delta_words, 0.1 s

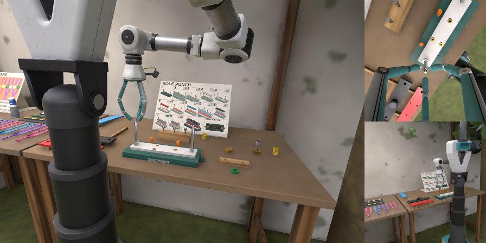R -178 200 702, 0 100 1, -21 1 -98, 31, tips 0 -22 199, 19 11 199, -19 11 200. Base. Camera 351, 1 29 96, 100 -4 0

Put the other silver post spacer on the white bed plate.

R right 46 up 23 away 9 tipaway 0 open 1t500500500i500500500m500501500
